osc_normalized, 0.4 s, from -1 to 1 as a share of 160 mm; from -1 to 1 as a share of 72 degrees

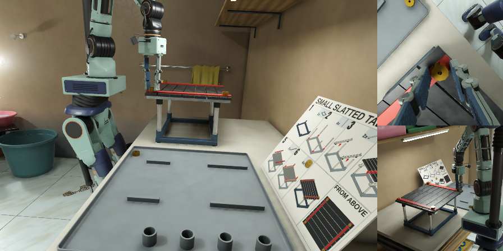R 325 -219 248, 0 0 -100, -87 49 0, 35. Base. Camera 506 -1170 362, -2 96 -28, 100 4 5

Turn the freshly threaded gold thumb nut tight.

[0.000, 0.000, 0.000, -0.001, -0.001, 0.625, 0.48, 0.000, 0.000, 0.000]
